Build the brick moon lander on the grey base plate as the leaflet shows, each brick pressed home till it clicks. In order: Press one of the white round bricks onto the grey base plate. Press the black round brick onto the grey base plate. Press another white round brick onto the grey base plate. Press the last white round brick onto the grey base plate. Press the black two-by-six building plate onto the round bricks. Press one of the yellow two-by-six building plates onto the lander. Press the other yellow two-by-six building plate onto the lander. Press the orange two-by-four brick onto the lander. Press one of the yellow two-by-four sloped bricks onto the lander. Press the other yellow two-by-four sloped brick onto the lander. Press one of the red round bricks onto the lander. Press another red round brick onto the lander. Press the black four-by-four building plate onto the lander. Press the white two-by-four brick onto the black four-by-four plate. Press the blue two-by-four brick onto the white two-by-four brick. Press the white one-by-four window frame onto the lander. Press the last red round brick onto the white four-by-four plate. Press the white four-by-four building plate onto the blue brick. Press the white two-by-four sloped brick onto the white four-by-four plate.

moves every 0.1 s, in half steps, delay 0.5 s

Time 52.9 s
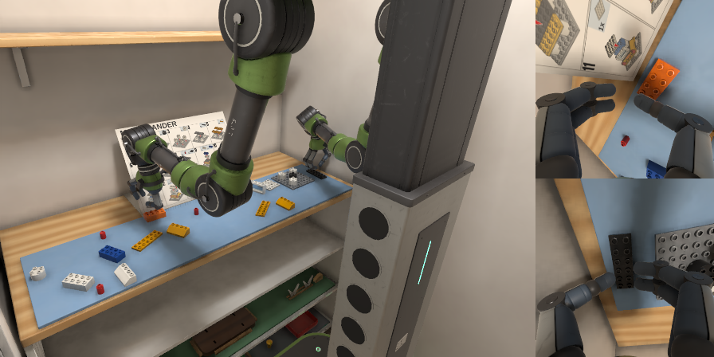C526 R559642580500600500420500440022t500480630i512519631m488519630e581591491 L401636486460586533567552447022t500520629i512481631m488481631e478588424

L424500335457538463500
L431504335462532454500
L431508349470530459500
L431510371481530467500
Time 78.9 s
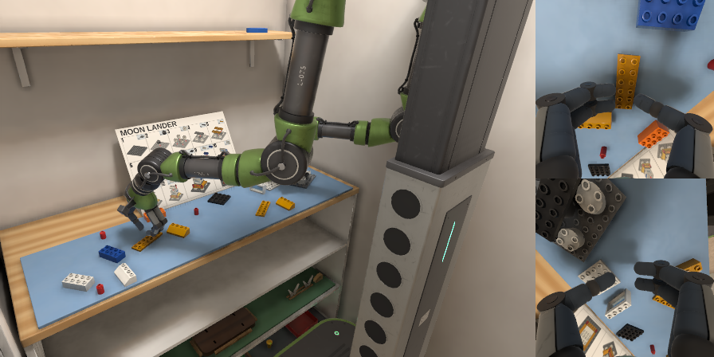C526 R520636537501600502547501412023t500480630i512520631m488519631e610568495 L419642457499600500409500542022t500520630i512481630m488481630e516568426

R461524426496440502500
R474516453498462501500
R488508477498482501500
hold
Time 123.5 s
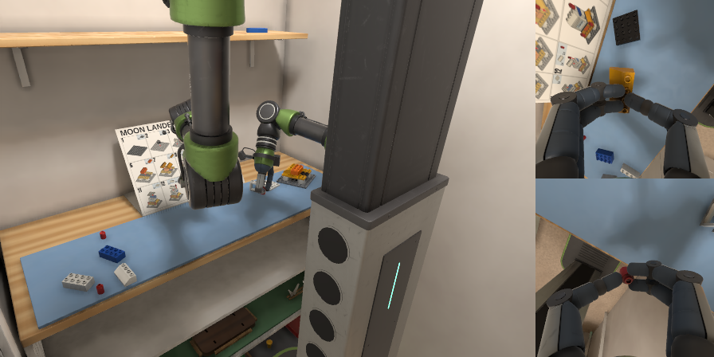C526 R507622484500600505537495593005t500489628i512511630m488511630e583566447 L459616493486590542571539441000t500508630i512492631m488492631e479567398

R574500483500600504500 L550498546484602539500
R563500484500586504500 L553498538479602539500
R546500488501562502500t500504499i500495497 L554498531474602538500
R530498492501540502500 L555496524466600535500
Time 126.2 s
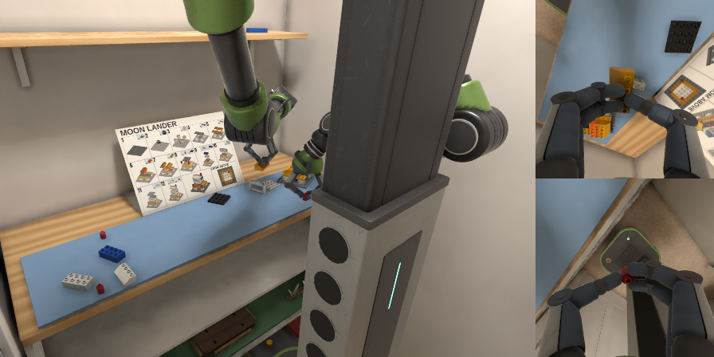C526 R535622479500600500600500496006t500489629i512511630m488511630e603546411 L500615530500600500407500537000t500508630i512492631m488492631e495552440

hold
hold
B500498500
B500490500
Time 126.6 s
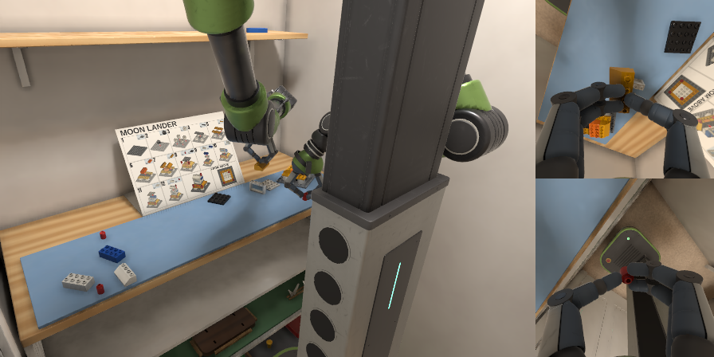C526 R534622479500600500600500496006t500489629i512511630m488511630e604546412 L499615529500600500407500537000t500508630i512492631m488492631e495552439

B500478500
B500466500
B501456500
B501449500
B500445500
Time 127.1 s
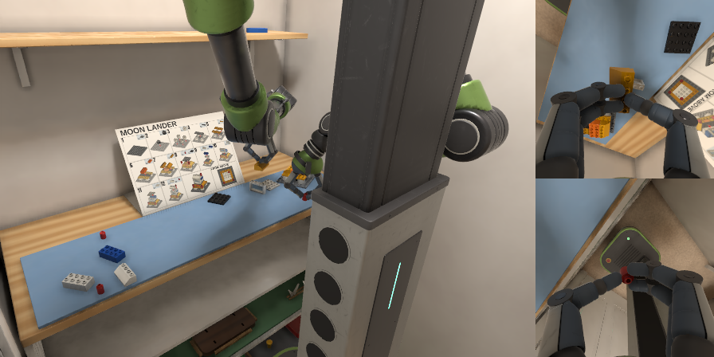C526 R535622479500600500600500496006t500489629i512511630m488511630e605546413 L500615529500600500407500537000t500508630i512492631m488492631e496552440

B500443500
B501443500
B501447499
R498498496 B500453499
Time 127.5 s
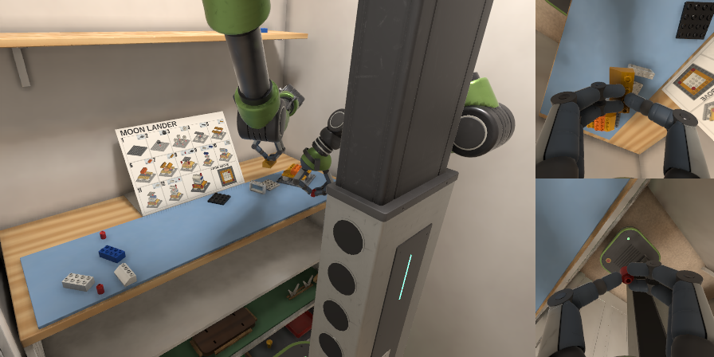C526 R544622486500600500600500496006t500489629i512511630m488511630e614546420 L509615537500600500407500537000t500508630i512492631m488492631e505552448

B500460500
B500469500
B500480500
hold
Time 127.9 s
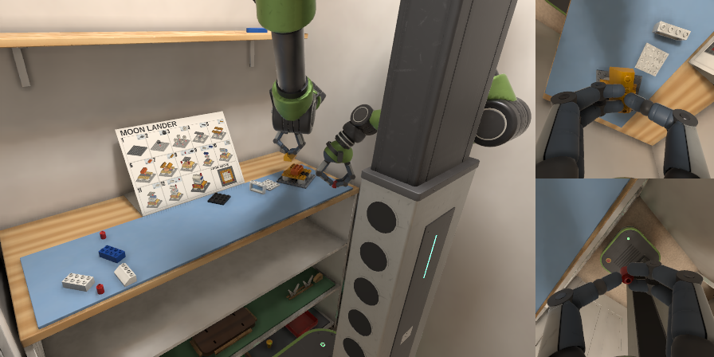C526 R565622505500600500600500496006t500489629i512511630m488511630e637546440 L531615555500600500407500537000t500508630i512492631m488492631e527552467

hold
hold
hold
hold
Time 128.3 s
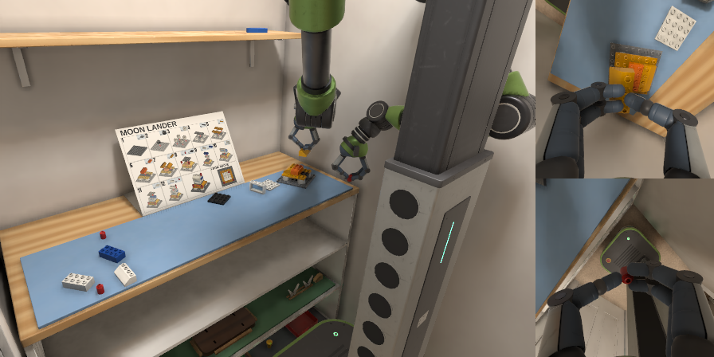C526 R578622515499600500600501495006t500489629i512511630m488511630e648546449 L543615566500600500407500538000t500508630i512492631m488492631e538552475

hold
hold
hold
hold
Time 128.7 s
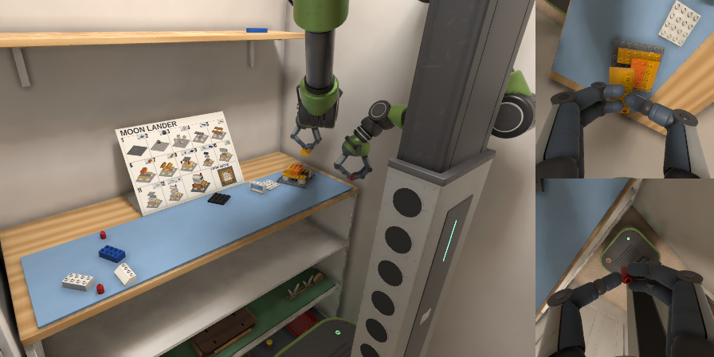C526 R578622515500600500600500496006t500489629i512511630m488511630e648546448 L542615565500600500407500537000t500508630i512492631m488492631e538552476

hold
hold
hold
hold
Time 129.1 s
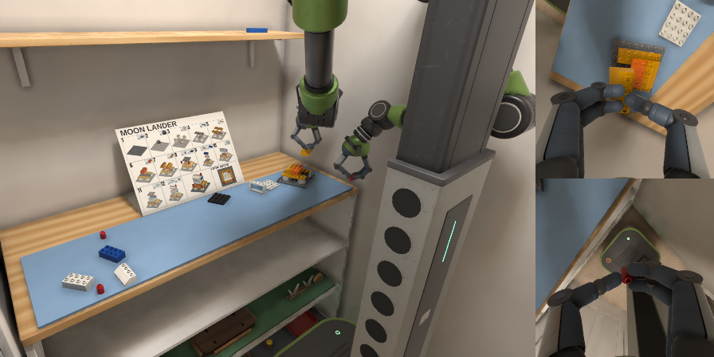C526 R578622515500600500600500495006t500489629i512511630m488511630e648546448 L544615566500600500407500537000t500508630i512492631m488492631e538552476

L501500497
R499510498e500510500 L499508498e500510500
R498526496e500526500 L498526496e500528500
R498544496e500544500 L498544496e500544500
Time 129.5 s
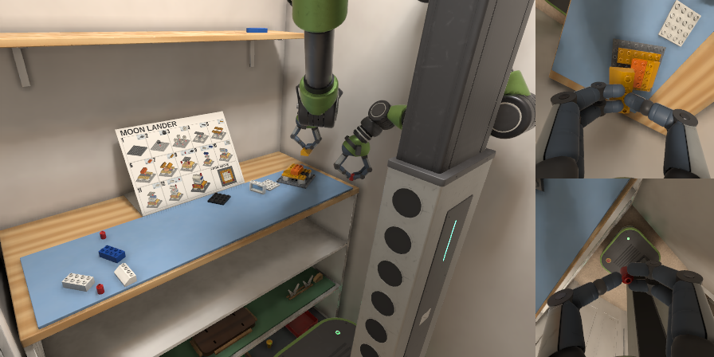C526 R578622515500600500600500496006t500489629i512511630m488511630e648546448 L543615566500600500407500537000t500508630i512492631m488492631e538552476

R499554498e500554500 L498556496e500552500
R499556498t500505497m500496499e500556500 L499556498e500554500
R499548498e500552500 L499548498e500554500
R501532497e502536499 L499530498e500538500
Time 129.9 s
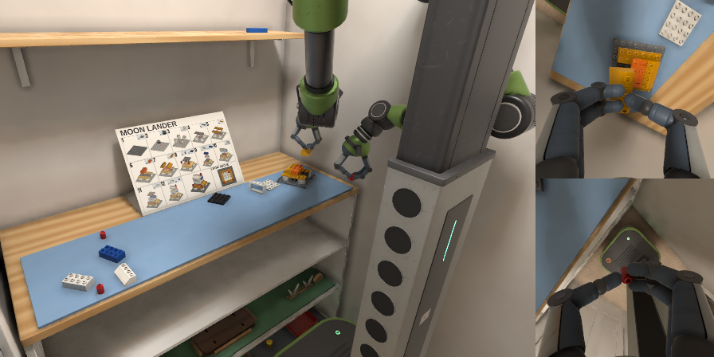C526 R578623515500600500600500495006t500489629i512511630m488511630e648548448 L543616566500600500407500537000t500508630i512492631m488492631e538553476

R501514497
hold
hold
L501500497
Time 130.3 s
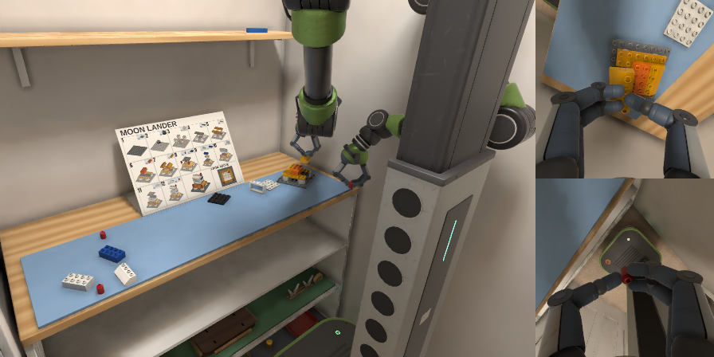C526 R578632515500600500600500495006t500489629i512511630m488511630e648557448 L543625566500600500407500537000t500508630i512492631m488492631e538562476

L503504496501502502500
L504520494502506504500
L503536492503510505500
L502542490
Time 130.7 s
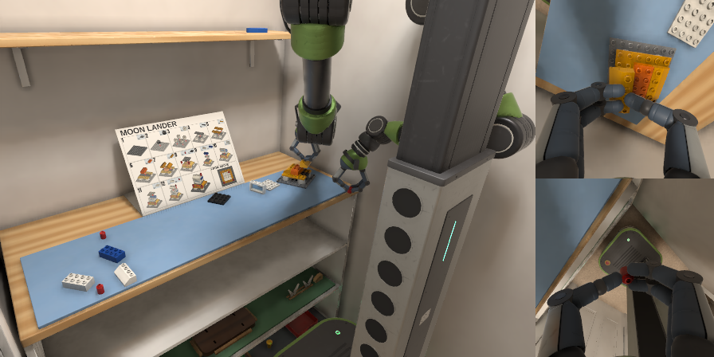C526 R578635515500600500600500495005t500489629i512511630m488511630e648559448 L543628566500600500407500537000t500508630i512492631m488492631e538565476

L501536493502508504500
L502522495501504502500
hold
hold
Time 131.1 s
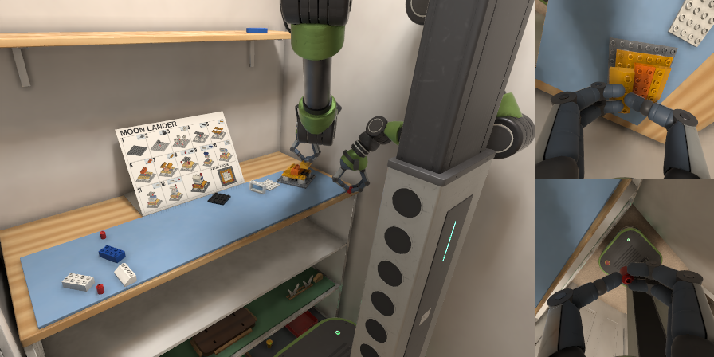C526 R578635515500600500600500495005t500489629i512511630m488511630e647559448 L544630565498600500408498540000t500508630i512492631m488492631e539565475

L499500498
hold
hold
L496498500
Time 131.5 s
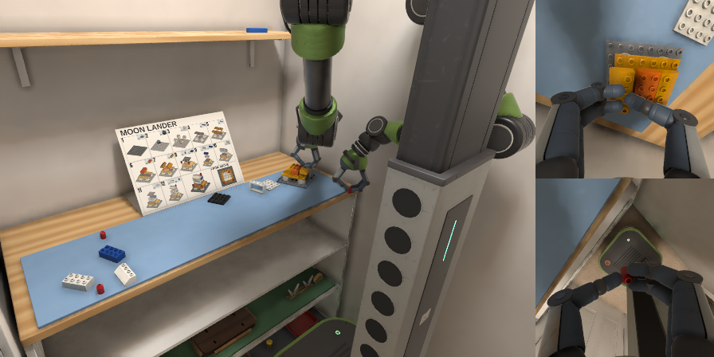C526 R578635515500600500600500495005t500489629i512511630m488511630e648559448 L544635565497600501410497543000t500508630i512492631m488492631e539565475

L492498502
L492498502
L494502501
L497504499
L497504499
L497504499
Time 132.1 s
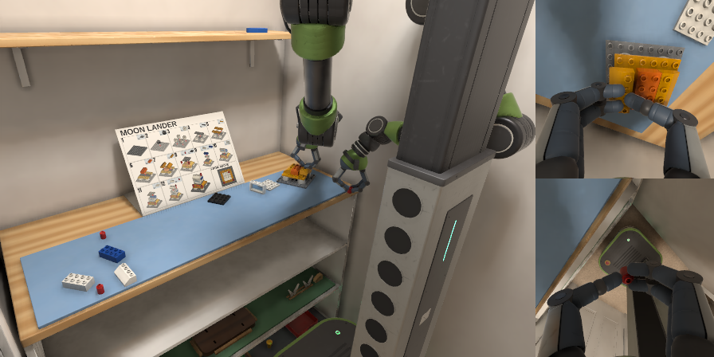C526 R578635515500600500600500495005t500489629i512511630m488511630e648559448 L544635565497600501410497543000t500508630i512492631m488492631e539565475

hold
L499502498
L499502498
L498506496t500493495i500505497m500504498
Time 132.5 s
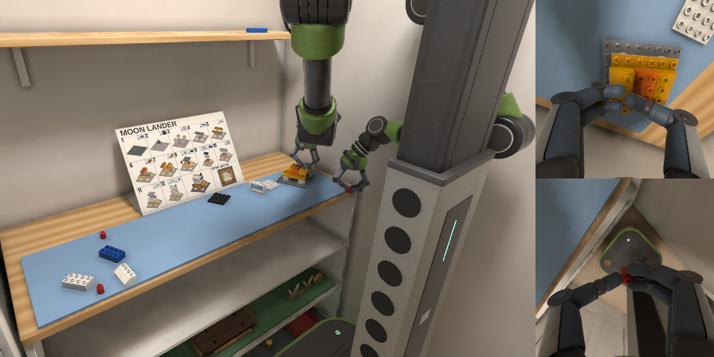C526 R578635515500600500600500495005t500489629i512511630m488511630e648559448 L543636566497600501410497543000t500508630i512492631m488492631e539565475

L498508496498500501500
Rt500504498i500495498m500496497 L499512494
L501516493
L502522490
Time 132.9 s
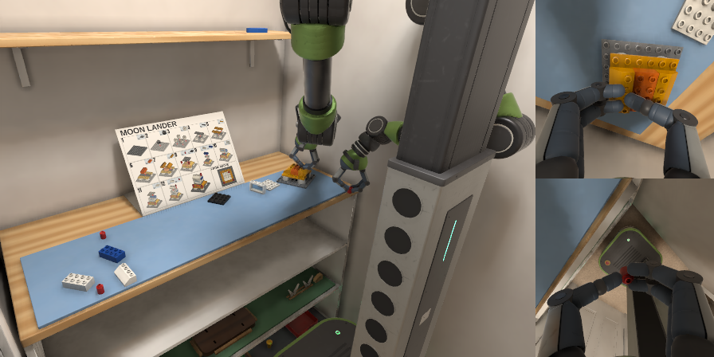C526 R578635515500600500600500495005t500489629i512511630m488511630e648559448 L543637566497600501410497543000t500508630i512492630m488492631e539565476

L503526487497500499500
L503530487
L504534485496500500500
L503536483
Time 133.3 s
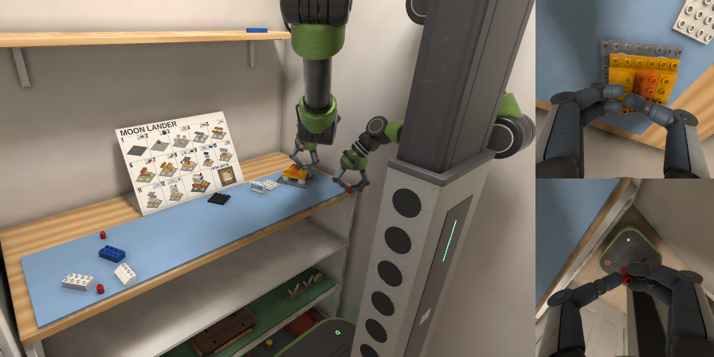C526 R578635515500600500600500495005t500489629i512511630m488511630e647559448 L543637566496600501410496543000t500508629i512491630m488492630e539564476

L504540482496500500500
L504540480
hold
hold
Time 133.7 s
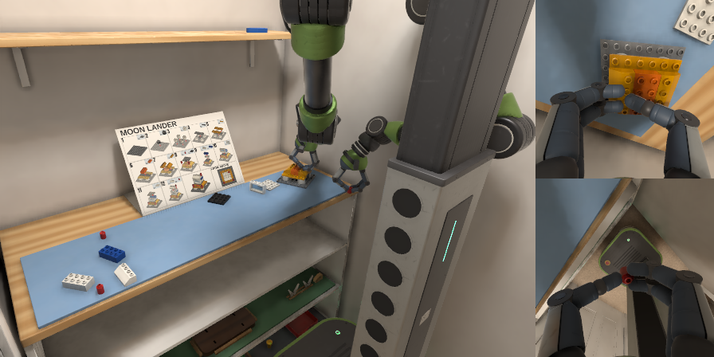C526 R578635515500600500600500495005t500489629i512511630m488511630e647559448 L543638566496600501410496543000t500509628i512492630m488492630e539564477

L499520489497500499500t500496500i500502500m500502500
L498502496500500500500t500500501i500500501m500500501
L499496498t500501500i500498500m500498500
L499494498t500503500i500497500m500497500
L499484498t500504500i500496500m500496500
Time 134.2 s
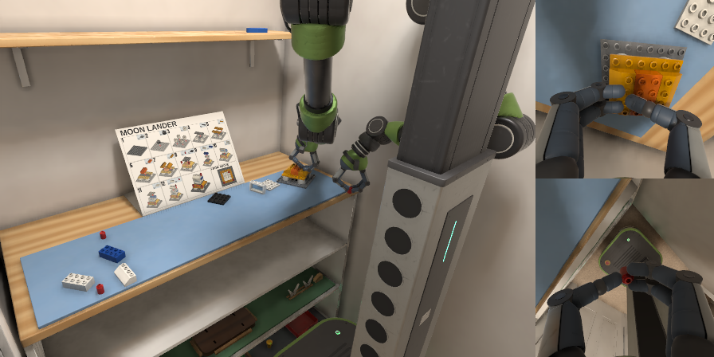C526 R578635515500600500600500495005t500489629i512511630m488511630e647559448 L543639566496600501410496543000t500509627i512492629m488492629e539564477

L496472496
R494498501500502500500 L486464489500498500500t500502501i500497501m500497501
R484500513501506497500 L469462478499496498500t500505502i500494501m500494501
R461500538499514494500 L436472458499492498500t500507502i500493501m500493501
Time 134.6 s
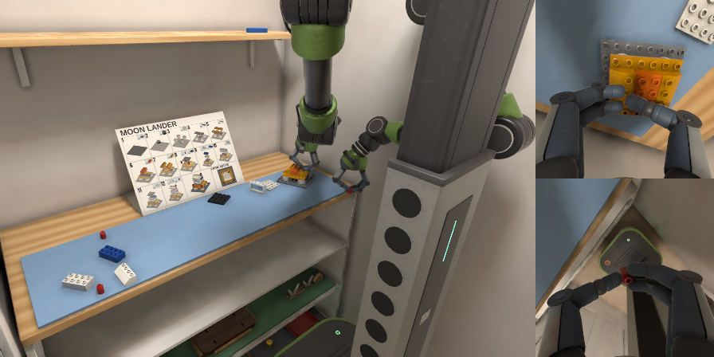C526 R578635515500600500600500495005t500489629i512511630m488511630e648559448 L543638566496600501410496543001t500510627i512491629m488491629e539565476

R436500564499522489500 L403484437498488496500m500494501
R408500593500528487500 L376496417498484496500t500504501
R390500611498532483500 L361500406497480495500
R380504623498532483500 L354500401497476495500
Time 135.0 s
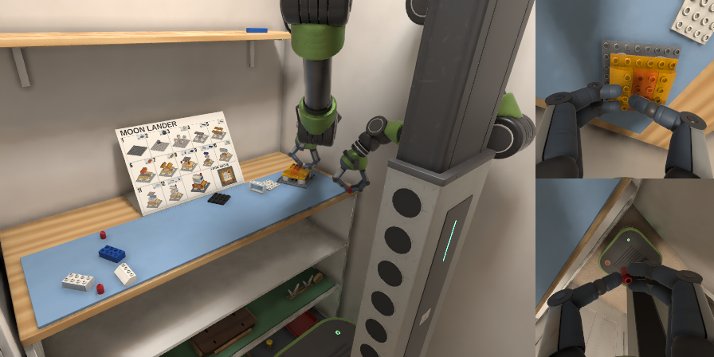C526 R578635515500600500600500495005t500489629i512511630m488511630e648559448 L542635565496600501410496543008t500513627i512488629m488488629e539565475

R378506624497532481500 L351500400497474495500
R388512616496528484500 L351500400497472495500
R402514603497522486500 L351500400500470496500
R429514573497516490500 L353498399500468496500
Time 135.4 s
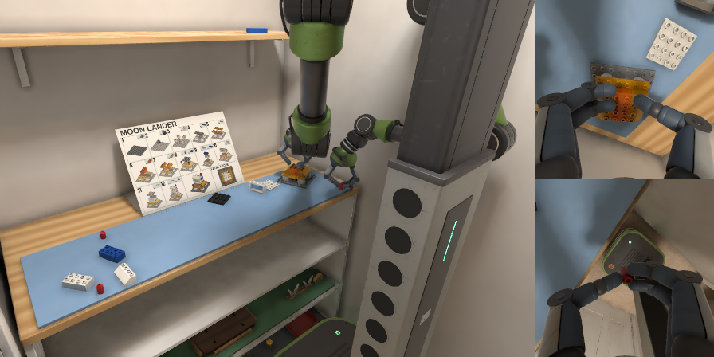C526 R568635526505600499598494483005t500489629i512511630m488511630e641571467 L526632555498600500407498536022t500520629i512481630m488481630e530573461

R455510545 L353498399500466496500
R479504520 L354498396498464496500
L355500398498464496500
L353498399498464496500
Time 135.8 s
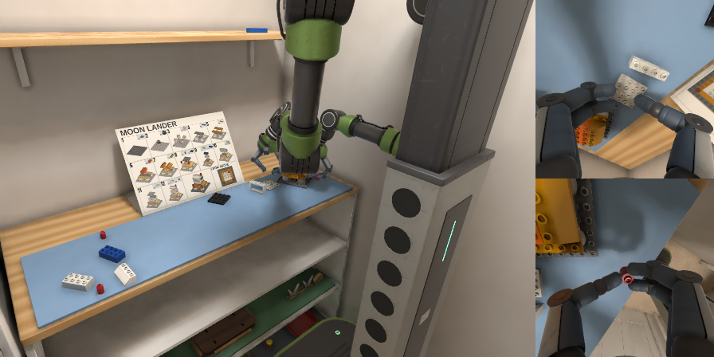C526 R549637546515599494593484467005t500489629i512511630m488511630e619580488 L502632539502600499402502522022t500520629i512481630m488481630e523578448

L351500400500464496500
L351500400500464496500
L351500400501464497500
R502500499 L351498400501464497500
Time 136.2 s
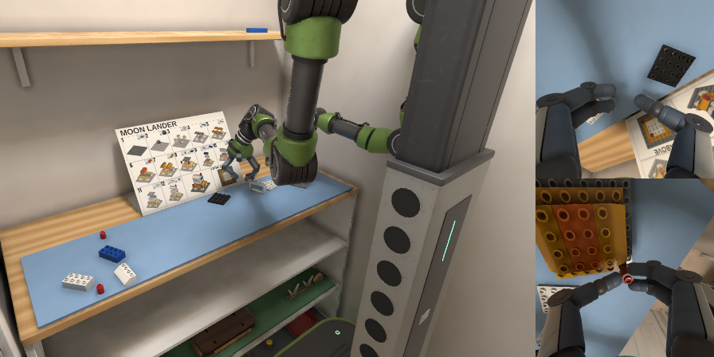C526 R541638554518598492590480462005t500489629i512511630m488511630e612580494 L478632523505600500400505503022t500520629i512481630m488481630e520579440

L351498400501466497500
L350498401501468497500
L351502400500470496500
L351510400502472495500
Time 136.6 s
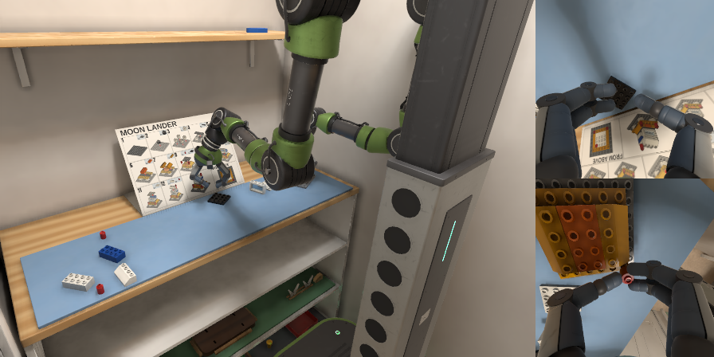C526 R541638554518598493590481462005t500489629i512511630m488511630e612580494 L453632506509600501402509482022t500520629i512481630m488481630e515579439

L351520400503474496500
L351530400503476496500
L355538403501478497500
L367540408502482499500
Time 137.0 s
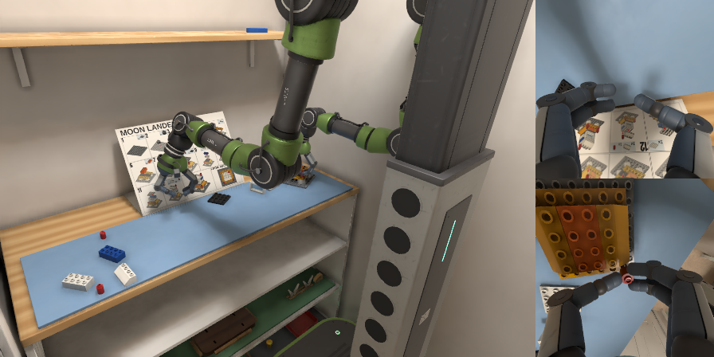C526 R541639554518598493590481462005t500489629i512511630m488511630e612580494 L429632490511599504407512464022t500520629i512481630m488481630e505577441

L384538420502484499500
L415528442
L449518465500494500500
L477508485
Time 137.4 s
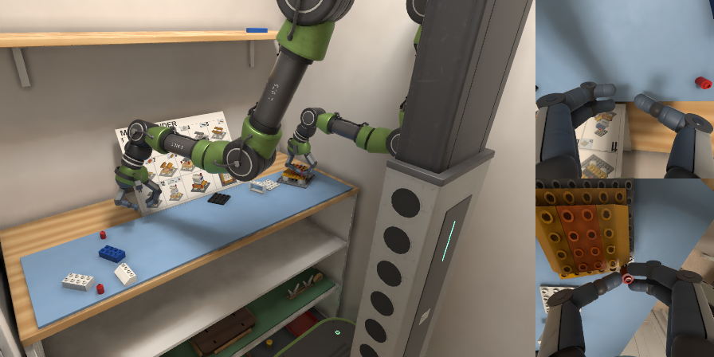C526 R541639554518598493590481462005t500489629i512511630m488511630e612580494 L404636474514599507414516451022t500520629i512481630m488481630e487571442

hold
L499498498
hold
hold
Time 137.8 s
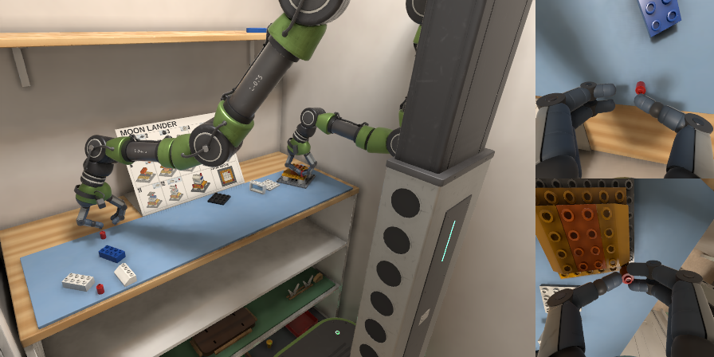C526 R541639554518598493590481462005t500489629i512511630m488511630e612580494 L386642462515598510419518444022t500520629i512481630m488481630e472562441

Ri500495496m500496498
hold
R503498501 L505496502
R505500502 L506496504
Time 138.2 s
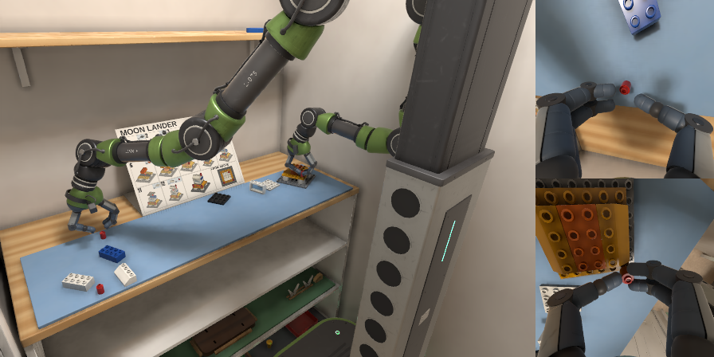C526 R541639554518598493590481462005t500489629i512511630m488511630e612580494 L384643460515598509419517444022t500520629i512481630m488481630e470561441

hold
hold
hold
hold
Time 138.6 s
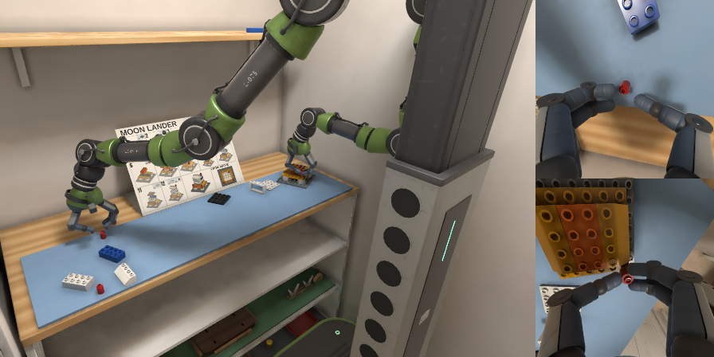C526 R541639554518598493590480462005t500489629i512511630m488511630e612580494 L384643460515598509419517444022t500520629i512481630m488481630e470561441

R504500503499502503500 L503508496
R504502504501502506500 L504516496501498502500
R504504504 L504524496
R504504503 L504526498
R504504503 L502522499
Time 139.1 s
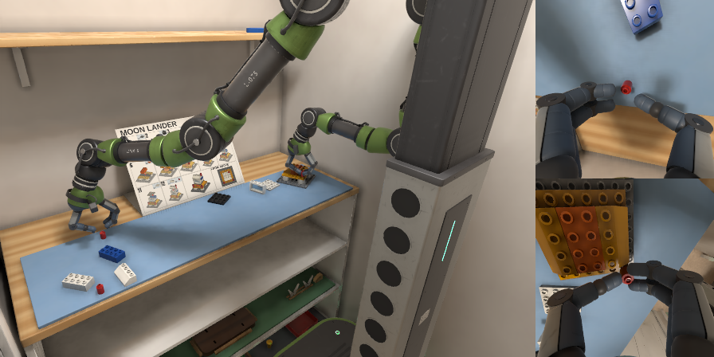C526 R541639554518598493590481462005t500489629i512511630m488511630e612580494 L384643461515598509419517444022t500520629i512481630m488481630e470561442

L502516499t500496500i500504500m500504500
R503504501 L504510498t500495500i500505500m500505500
R503504501
R504506500 Lt500495500i500505500m500505500
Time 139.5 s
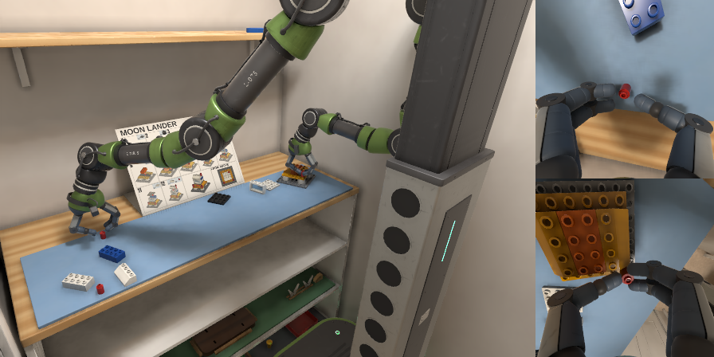C526 R541639555516599493591483461005t500489629i512511630m488511630e612580494 L384646460514599510420517443022t500520629i512481630m488481630e470560442

R504508500 Lt500495500i500505500m500505500
R506514499498500501500 Lt500495500i500505500m500505500
R505516497497500499500 Lt500501500i500505500m500502500
R507520496 Lt500499499i500501499m500501499
